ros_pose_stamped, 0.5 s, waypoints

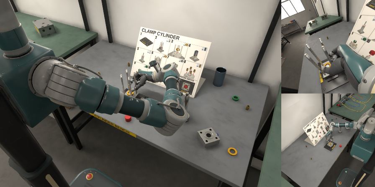R 451 -91 93, -65 48 -59, 60 80 -1, 19, tips 15 23 125, 15 69 125, 6 44 75, -10 40 66, -21 39 60. Base. Camera -184 -584 771, 61 42 -67, 53 -85 -6
pose: {position: {x: 0.4508, y: -0.0909, z: 0.0930}, orientation: {x: -0.283, y: -0.846, z: -0.138, w: 0.430}}
gripper: {position: 0.0185}
thumb: {thumb_x: 0.0151, thumb_y: 0.0227, thumb_z: 0.1247}
index: {index_x: 0.0153, index_y: 0.0690, index_z: 0.1250}
middle: {middle_x: 0.0064, middle_y: 0.0435, middle_z: 0.0754}
ring: {ring_x: -0.0100, ring_y: 0.0404, ring_z: 0.0659}
little: {little_x: -0.0214, little_y: 0.0386, little_z: 0.0599}
base: {forward: 0.0000, left: 0.0000, turn_left: 0.000}

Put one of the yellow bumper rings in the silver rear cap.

pose: {position: {x: 0.4547, y: -0.0905, z: 0.2086}, orientation: {x: -0.282, y: -0.847, z: -0.140, w: 0.428}}
gripper: {position: 0.0227}
thumb: {thumb_x: 0.0153, thumb_y: 0.0235, thumb_z: 0.1243}
index: {index_x: 0.0146, index_y: 0.0760, index_z: 0.1258}
middle: {middle_x: 0.0063, middle_y: 0.0437, middle_z: 0.0755}
ring: {ring_x: -0.0100, ring_y: 0.0404, ring_z: 0.0662}
little: {little_x: -0.0206, little_y: 0.0388, little_z: 0.0590}
base: {forward: 0.0001, left: 0.0000, turn_left: 0.000}
